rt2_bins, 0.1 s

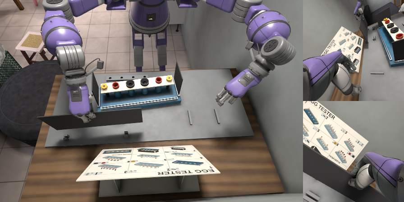R 689 -270 222, 0 -1 -100, 100 1 0, 0, tips 15 36 124, 24 50 126, 7 51 126, -10 42 56. L 653 253 235, 0 0 -100, -53 85 0, 47, tips 15 -16 124, 24 -78 126, 6 -78 126, -10 -40 66. Base. Camera 969 -69 797, -49 4 -87, 7 100 1

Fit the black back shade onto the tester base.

0 121 140 135 128 127 130 255 128 128 128 128 128 128 128 128 128 128 128 128 128 128 128 128 128 128 131 128 128 128 128 128 128 128 128 128 128 128 128 128 128 128
